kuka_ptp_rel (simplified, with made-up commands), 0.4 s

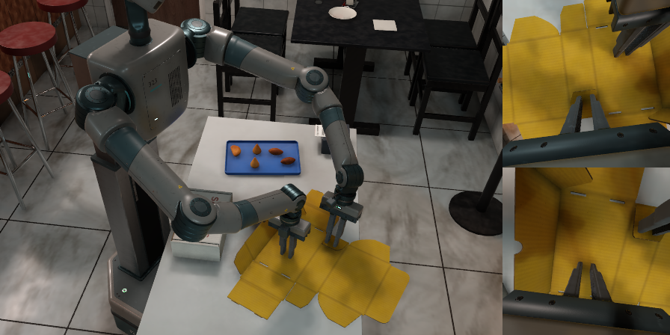R joints 71 16 -99 82 73 -73 -20, 608 -39 15, 0 0 -100, 100 0 0, 19. L joints 79 15 -111 59 106 -55 -53, 719 71 31, -1 -24 -97, -100 2 0, 20. Torso joints 809. Base. Camera 1052 -1014 1371, -38 63 -67, 85 52 0

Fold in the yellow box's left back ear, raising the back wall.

R: PTP_REL {A1 0.00, A2 0.02, A3 -0.01, A4 0.05, A5 -0.02, A6 0.01, A7 0.03}
R: GRIP(19.9)
L: PTP_REL {A1 2.68, A2 1.38, A3 0.74, A4 3.62, A5 -0.41, A6 -1.77, A7 2.32}
